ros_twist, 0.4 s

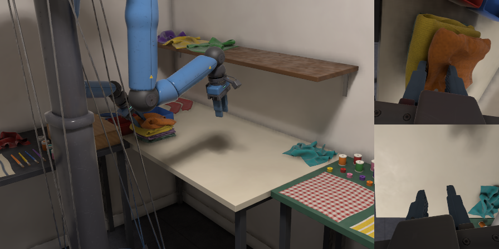R 389 -237 242, 20 5 -98, 95 21 21, 32. L 375 258 96, 57 -4 -82, 82 -6 57, 32. Base. Camera -799 -1261 766, 66 67 -34, 70 -71 -5

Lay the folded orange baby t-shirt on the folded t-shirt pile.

right_twist: {linear: {x: 0.000, y: 0.000, z: 0.000}, angular: {x: 0.00, y: 0.00, z: 0.00}}
right_gripper: {position: 0.032}
left_twist: {linear: {x: -0.038, y: 0.004, z: 0.020}, angular: {x: 0.03, y: 0.39, z: -0.10}}
left_gripper: {position: 0.032}
cmd_vel: {linear: {x: 0.000, y: 0.000}, angular: {z: 0.000}}
